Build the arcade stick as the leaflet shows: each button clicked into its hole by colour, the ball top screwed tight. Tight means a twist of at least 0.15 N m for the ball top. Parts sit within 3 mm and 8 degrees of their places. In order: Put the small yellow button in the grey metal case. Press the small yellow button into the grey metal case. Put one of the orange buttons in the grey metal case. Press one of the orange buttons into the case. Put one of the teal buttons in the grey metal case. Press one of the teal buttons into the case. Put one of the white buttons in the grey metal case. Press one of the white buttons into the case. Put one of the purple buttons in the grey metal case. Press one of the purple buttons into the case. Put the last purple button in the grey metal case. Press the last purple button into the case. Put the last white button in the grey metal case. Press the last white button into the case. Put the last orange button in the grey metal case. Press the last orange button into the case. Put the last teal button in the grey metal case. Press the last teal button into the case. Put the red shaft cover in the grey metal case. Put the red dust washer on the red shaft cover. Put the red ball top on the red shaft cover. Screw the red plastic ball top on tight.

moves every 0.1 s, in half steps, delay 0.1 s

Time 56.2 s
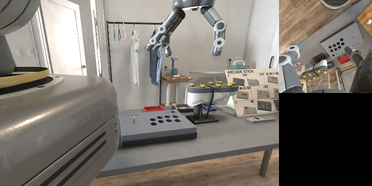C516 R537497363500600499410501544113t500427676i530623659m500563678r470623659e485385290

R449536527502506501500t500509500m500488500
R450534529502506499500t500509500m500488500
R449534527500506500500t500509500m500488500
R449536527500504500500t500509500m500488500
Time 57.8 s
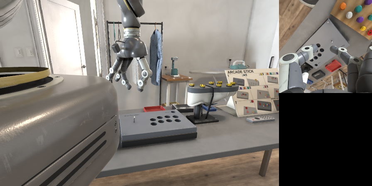C516 R491530387500600500420500559034t500466675i530620661m500524677r470620661e492393313

R450536529500506500500t500506499i500502498m500490497r500502498
R449536527502506499500t500502500i500504496m500501500r500504496
R449536527502506499500
R451536526
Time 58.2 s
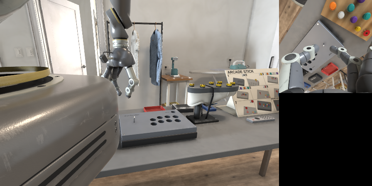C516 R480538393500600499422501563030t500471675i530621661m500523677r470621661e492398324

R451538526501504502500
R449538527502506501500
R450536529502506499500
R449536527500506500500
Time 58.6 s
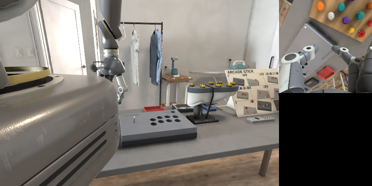C516 R469546399500600500425500566034t500470676i530621660m500527678r470621660e489404334

R451538526500506500500
R453540526502504499500
R451540526502504499500
R451538526502506501500
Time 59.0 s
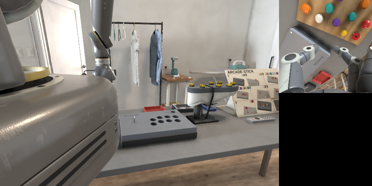C516 R458555405500600499428501569034t500470676i530621660m500528678r470621660e484411344

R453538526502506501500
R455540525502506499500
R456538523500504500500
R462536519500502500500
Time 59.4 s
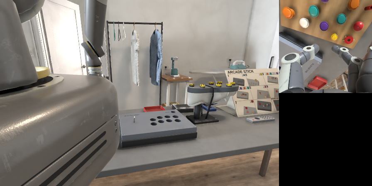C516 R448564411500600500431500573034t500470676i530621660m500528678r470621660e477418353

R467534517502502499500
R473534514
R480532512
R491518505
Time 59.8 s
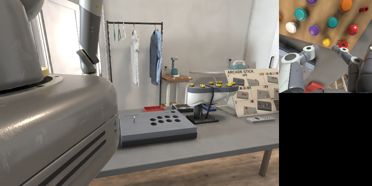C516 R442571414500600500432501573034t500470676i530621660m500528678r470621660e471426359

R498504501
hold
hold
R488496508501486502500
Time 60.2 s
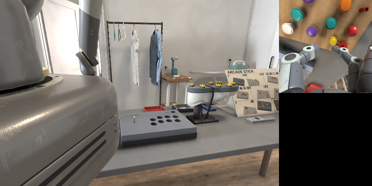C516 R440573415500600500432500573034t500470676i530621660m500528678r470621660e470428360

R475494515501474502500
R473498516500472500500
R477502513500476500500
R485502506500486500500
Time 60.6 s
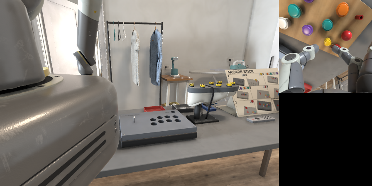C516 R436573418500600500420500560034t500470676i530621660m500528678r470621660e470429361

hold
hold
hold
R502522501
R502544501
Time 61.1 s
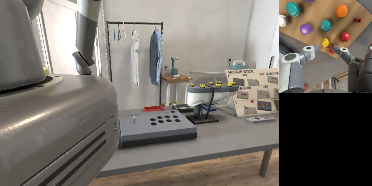C516 R434573418500600500418500557034t500470676i530621660m500528678r470621660e469430362

R500546500
R498532501
R500516500
R502508499
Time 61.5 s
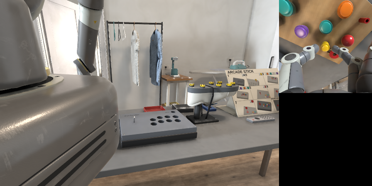C516 R434581419500600500418500557034t500470676i530621660m500528678r470621660e468436365

R500504500
hold
hold
Rt500504500i500504496m500496500r500504496
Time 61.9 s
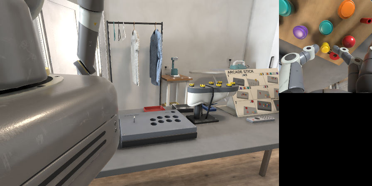C516 R434583419500600500418500557034t500470676i530621660m500528678r470621660e468437366

Rm500495500
Rt500504500m500495500
Rt500504500i500504496m500495500r500504496
Rt500501500m500499500
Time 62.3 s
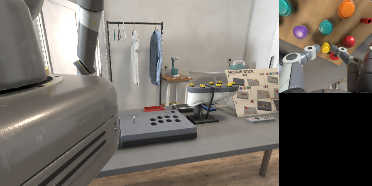C516 R434583418500600500418500557027t500473676i530620661m500523678r470620661e468437366

Rt500504499i500503497m500493498r500503497
Rt500508497i500499500m500487495r500499500
Rt500511496i500496503m500482493r500496503
R500498500i500494504m500484494r500494504
R500488500t500511497i500496503m500484494r500496503
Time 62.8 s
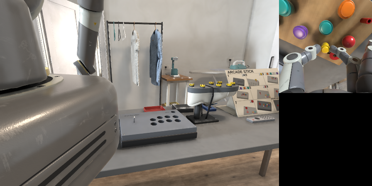C516 R434583418500600500418500557022t500475675i530615665m500521677r470615665e468437366

R500474500i500498502r500498502
R502458499
R502448499i500500499r500500499
R500464500
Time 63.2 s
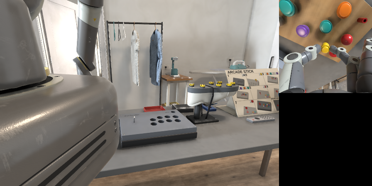C516 R435577419500600500418500557022t500476675i530609670m500521677r470609670e469433364

R500488500i500496502r500496502
Ri500492505r500492505
hold
R504496499
